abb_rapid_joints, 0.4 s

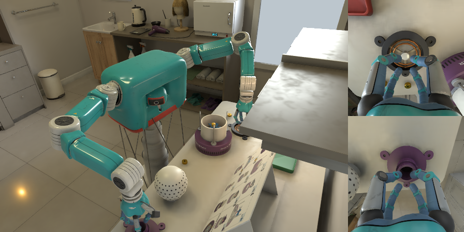R joints 79 80 -77 75 -79 84 -39, 510 -512 78, -1 0 -100, -64 -77 0, 28, tips 0 -21 123, 21 0 123, 0 21 123, -21 0 123. L joints 103 57 -102 101 -75 67 20, 481 213 54, 1 -1 -100, 78 -63 1, 29, tips 0 21 123, 21 0 123, 0 -21 123, -21 0 123. Torso joints 345. Base. Camera 945 -754 783, -59 59 -55, 74 67 -6
T_ROB_R: MoveAbsJ [78.6,80.2,-77.2,74.9,-79.3,84.4,-38.9], vmax, fine, tool0;
T_ROB_R: g_MoveTo 28.0;
T_ROB_R: Set_thumb [0.0,-20.8,123.1];
T_ROB_R: Set_index [20.9,0.0,123.2];
T_ROB_R: Set_middle [0.0,20.7,122.9];
T_ROB_R: Set_ring [-21.1,0.0,123.2];
T_ROB_L: MoveAbsJ [103.3,57.0,-102.4,100.7,-75.2,67.1,19.8], vmax, fine, tool0;
T_ROB_L: g_MoveTo 28.5;
T_ROB_L: Set_thumb [0.0,21.1,122.9];
T_ROB_L: Set_index [21.3,0.0,122.9];
T_ROB_L: Set_middle [0.0,-20.9,123.0];
T_ROB_L: Set_ring [-21.0,0.0,123.3];
Set_torso [345.2];
Set_base [0.0,0.0,0.0];

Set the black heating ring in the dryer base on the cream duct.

T_ROB_R: MoveAbsJ [79.2,80.5,-78.9,74.6,-78.8,83.1,-39.7], vmax, fine, tool0;
T_ROB_R: g_MoveTo 28.3;
T_ROB_R: Set_thumb [0.0,-21.0,123.2];
T_ROB_R: Set_index [21.2,0.0,123.3];
T_ROB_R: Set_middle [0.0,20.8,122.9];
T_ROB_R: Set_ring [-20.8,0.0,123.2];
T_ROB_L: MoveAbsJ [103.2,56.9,-102.4,100.7,-75.3,67.0,19.7], vmax, fine, tool0;
T_ROB_L: g_MoveTo 28.7;
T_ROB_L: Set_thumb [0.0,21.2,122.9];
T_ROB_L: Set_index [21.4,0.0,122.9];
T_ROB_L: Set_middle [0.0,-21.0,123.0];
T_ROB_L: Set_ring [-21.6,0.0,122.9];
Set_torso [346.2];
